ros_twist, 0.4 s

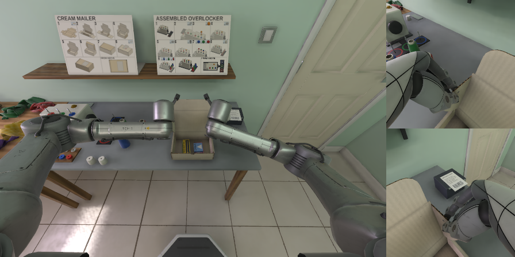R 683 -106 948, 39 38 -84, 51 -85 -15, 0, tips 17 42 133, 24 59 136, 3 54 135, -12 48 129. L 681 120 948, 39 -38 -84, -51 -85 15, 0, tips 17 -43 133, 25 -59 137, 7 -56 134, -11 -49 129. Base. Head 0 46. Camera 138 0 1449, 69 0 -72, 0 -100 0

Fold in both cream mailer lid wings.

right_twist: {linear: {x: -0.090, y: 0.013, z: -0.051}, angular: {x: 0.04, y: -0.86, z: -0.16}}
right_gripper: {position: 0.000}
right_thumb: {thumb_x: 0.005, thumb_y: 0.000, thumb_z: -0.003}
right_index: {index_x: 0.000, index_y: 0.000, index_z: 0.000}
right_middle: {middle_x: 0.000, middle_y: 0.000, middle_z: 0.000}
right_ring: {ring_x: 0.000, ring_y: 0.000, ring_z: 0.000}
left_twist: {linear: {x: -0.089, y: -0.016, z: -0.050}, angular: {x: -0.04, y: -0.86, z: 0.16}}
left_gripper: {position: 0.000}
left_thumb: {thumb_x: 0.005, thumb_y: -0.002, thumb_z: -0.003}
left_index: {index_x: 0.000, index_y: 0.000, index_z: 0.000}
left_middle: {middle_x: 0.000, middle_y: 0.002, middle_z: -0.003}
left_ring: {ring_x: 0.000, ring_y: 0.000, ring_z: 0.000}
cmd_vel: {linear: {x: 0.000, y: 0.000}, angular: {z: 0.000}}
head: {pan: 0.00, tilt: 0.00}
